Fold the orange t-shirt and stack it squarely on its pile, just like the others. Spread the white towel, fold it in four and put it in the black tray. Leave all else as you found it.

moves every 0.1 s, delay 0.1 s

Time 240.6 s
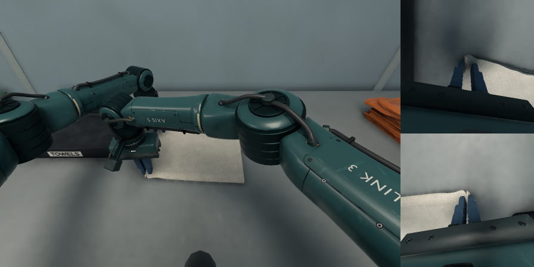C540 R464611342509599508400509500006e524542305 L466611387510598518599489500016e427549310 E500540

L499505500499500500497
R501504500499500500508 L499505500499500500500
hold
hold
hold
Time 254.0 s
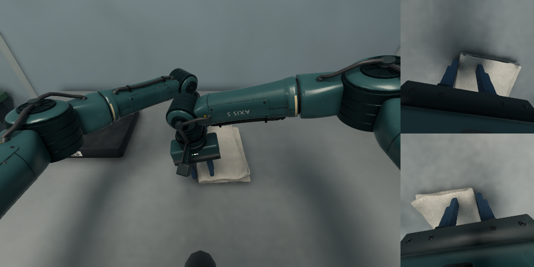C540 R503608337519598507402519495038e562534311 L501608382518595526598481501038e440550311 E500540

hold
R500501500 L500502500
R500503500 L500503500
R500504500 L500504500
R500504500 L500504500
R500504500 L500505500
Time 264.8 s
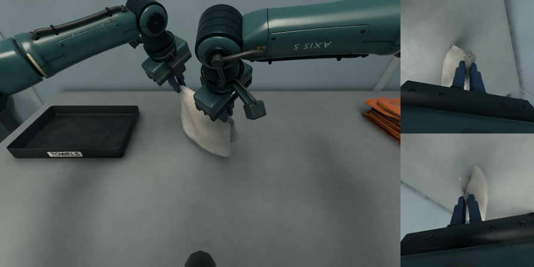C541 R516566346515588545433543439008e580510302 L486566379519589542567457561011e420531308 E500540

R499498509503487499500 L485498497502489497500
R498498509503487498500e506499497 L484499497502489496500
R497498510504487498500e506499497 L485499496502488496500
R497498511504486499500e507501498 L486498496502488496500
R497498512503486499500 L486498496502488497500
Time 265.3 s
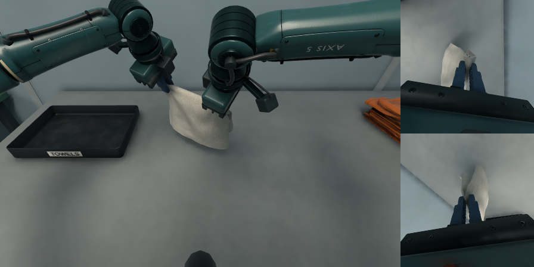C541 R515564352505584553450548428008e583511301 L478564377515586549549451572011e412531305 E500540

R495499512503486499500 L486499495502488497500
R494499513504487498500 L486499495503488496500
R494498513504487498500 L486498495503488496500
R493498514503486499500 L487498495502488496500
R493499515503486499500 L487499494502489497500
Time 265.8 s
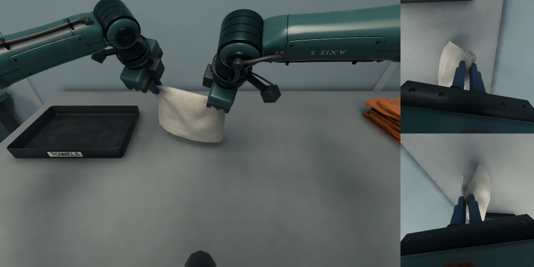C541 R513564358494581558471554421008e586513301 L471564375510582556529444578011e405532302 E500540

R493499515504487499500 L487500494502489497500
R491499515504487499500 L487500494502488496500
R491499515504487499500 L488499493502488496500
R492500514503488499500 L490499494502490497500
R494500512503489499500 L491500495502491498500
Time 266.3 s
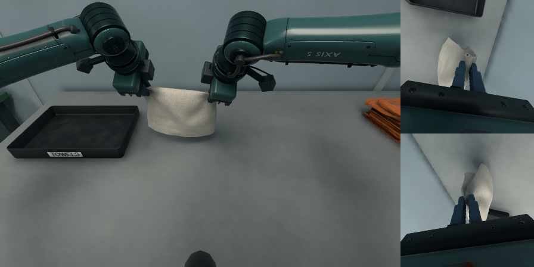C541 R508564366481578560491559420008e586516302 L464563371503580560509440579011e400533299 E500540

R495500509502492499500 L493500496501493498500
R497500506501495499500 L495500497500495499500
R498499503501497499500 L497500499500498499500
hold
R500500500 L500500500
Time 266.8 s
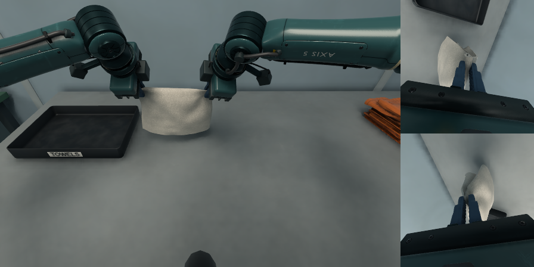C541 R506563370476577560500562421008e586518303 L462563370500579562500438579011e398533297 E500540

hold
hold
hold
hold
hold
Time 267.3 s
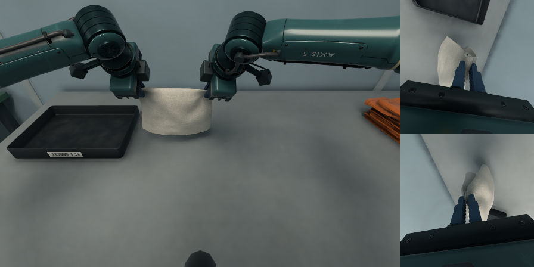C541 R506563370476577560500562421008e586518303 L462563370500579561500439579011e398533297 E500540

R497499504501499500500 L497499504501500500500
R494497508502499501500 L494497509502500500500
R490496514503499502500 L490495515503500500500
R488494519504498502500 L488494519504500500500
R486493522504498502500 L486494521504500500500e499498499
R486493522505498502500 L485493521504500500500e499497499
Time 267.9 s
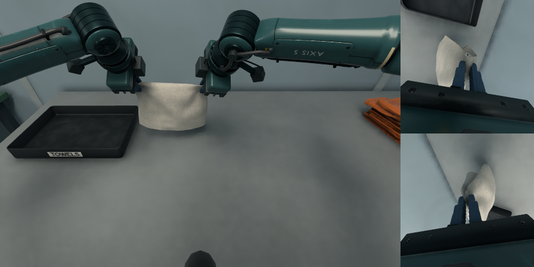C541 R503562376474574562500564423008e582519305 L458562376500576564501436576011e398533297 E500540

R486493521505498502500 L486492521504500499500e499498499
R487493520505498502500 L487492521504500499500
R490495516504499501500 L490495516503499500500
R494497510503499501500 L494497510
R497498505 L497498504502500500500
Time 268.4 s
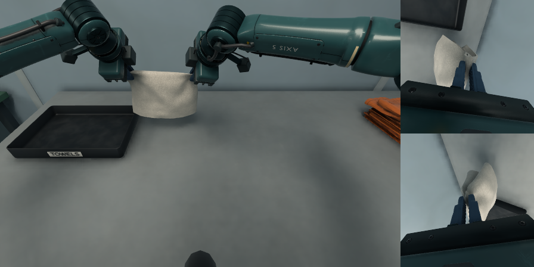C541 R496558386469568566500570428008e575521307 L451558386500573569500431573011e398533297 E500540

hold
hold
L500500500
hold
hold
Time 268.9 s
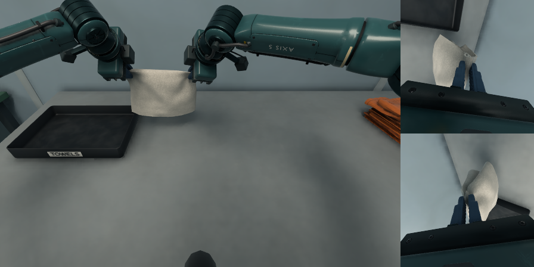C541 R495558387469567567500571429008e574522308 L451558387500571570500430571011e397533297 E500540

B500501500
B500504500
B500509500
B500514500
B500518500
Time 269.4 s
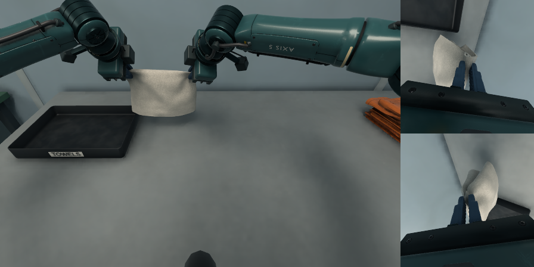C541 R495558387469567567500570429008e573522308 L451558387500572570500430572011e397533297 E500540

B500522500
B500526500
B500529500
B501532500
B501535501
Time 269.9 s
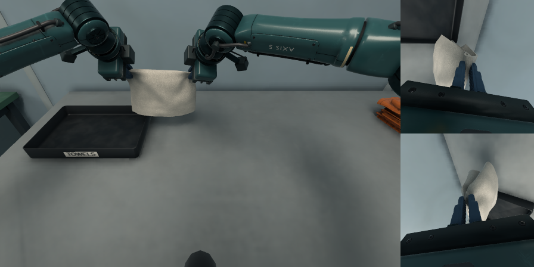C541 R495558387469567567500570429008e574522308 L451558387500572570500430572011e398533297 E500540

R500500500 B501537501
B500538500
B500538500
B501538500
B501538500
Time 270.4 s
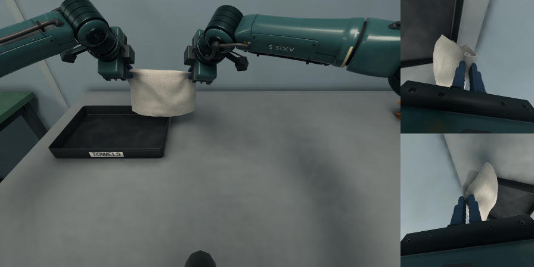C541 R495558387469567567500570429008e574522308 L451558387500572570500430572011e397533297 E500540

B501537500
B500536500
B500533501
B500531501
B501527500
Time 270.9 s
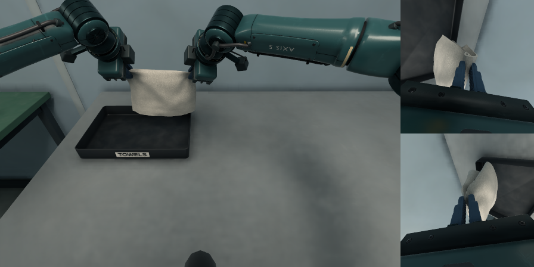C541 R495558387469567567500570429008e574522308 L451558387500572570500430572011e398533297 E500540

B501524500
B500520500
B500516500
B500511500
B500506500
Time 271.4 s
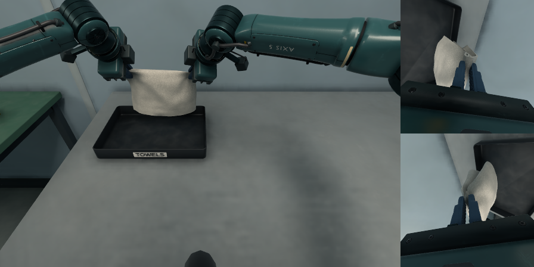C540 R495558387469567567500571429008e574522308 L451558387500572570500430572011e398533297 E500540

hold
hold
hold
hold
hold
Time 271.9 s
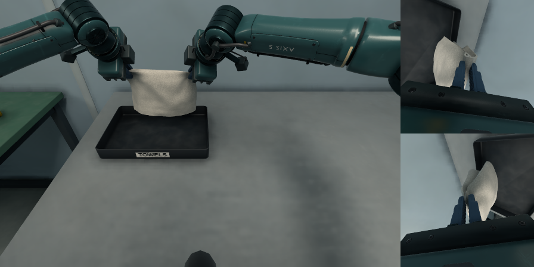C541 R495558387469567567500570429008e574522308 L451558387500572570500430572011e397533297 E500540

hold
hold
hold
hold
hold
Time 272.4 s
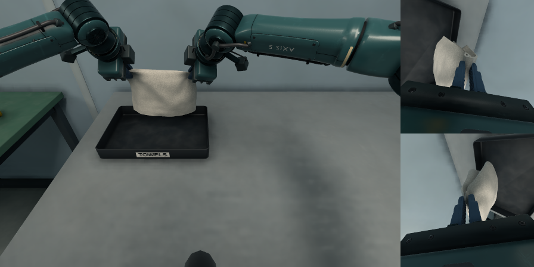C541 R495558387469567567500570429008e574522308 L451558387500572570500430572011e398533297 E500540

hold
hold
hold
hold
hold
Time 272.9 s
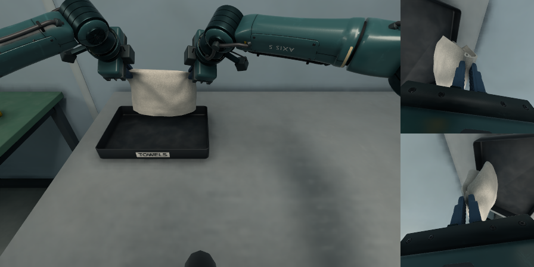C541 R495558387469567567500570429008e574522308 L451558387500572570500430572011e398533297 E500540

hold
hold
hold
hold
hold
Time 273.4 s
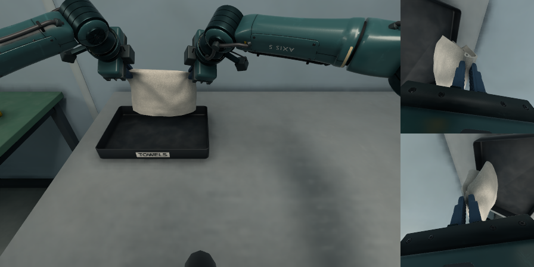C541 R495558387469567567500570429008e574522308 L451558387500572570500430572011e398533297 E500540

hold
R498500504501500500500 L498500504501500500500
R496501509502499501500 L495501509
R493503514502499501500 L493503514502500500500
R492505517503499501500 L492505517503500500500
R491506518503498501500 L491507518504500500500
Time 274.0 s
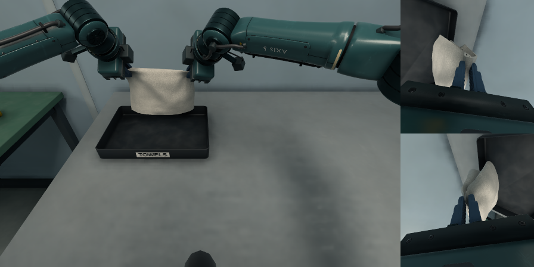C541 R493559392467566568500572430008e571523309 L449559392500570571500429570011e398533297 E500540

R492508518504498502500 L491508518504500500500
R493509516504498502500 L493509516504500500500
R494511513504498502500 L494511514504500500500
R495512511 L495513511503500500500
R497514509 L496514508502500500500
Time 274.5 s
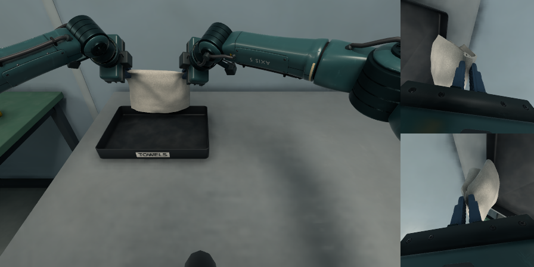C541 R489564400463561570500576435008e565529311 L445564400500566576500424566011e399537299 E500540

R498517507 L497517506
R498520505 L498519505500500500500
R499521502499500500500 L499521503498500501500
R500519498498500500500 L500520499497500500500
R500517493497501500500 L500518493496500500500
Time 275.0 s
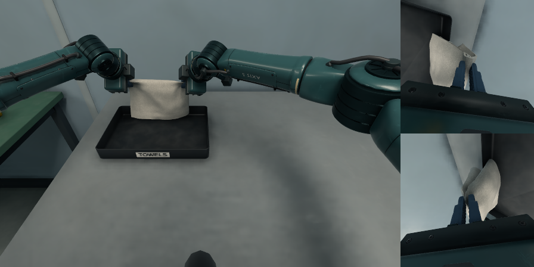C541 R488573403463561570500575434008e562535311 L444573403500566575500425566011e401542299 E500540

R500517489496501499500 L499517488495500500500
R500516486495501499500 L499516486494500500500e496499498
R500516486495501499500 L500516486494500500500
R500515485495501498500 L501514486494500500500
R500515485495501498500 L500514485494500500500
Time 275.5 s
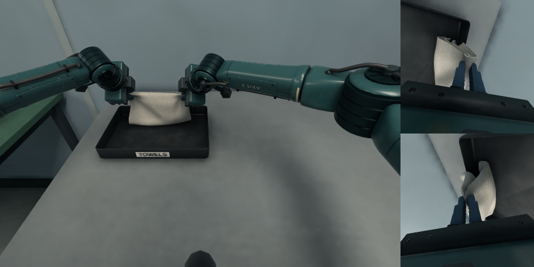C541 R488582397465567566500570429008e563537312 L444582397500573569500431573011e399543298 E500540

R501514485495501498500 L500514485494500500500
R501514485494501499500 L500514485494500500500
R500514485494501499500 L500515485494500500500
R499514485495501499500 L500515485494500500500
R500514485494501498500 L500514485494500500500
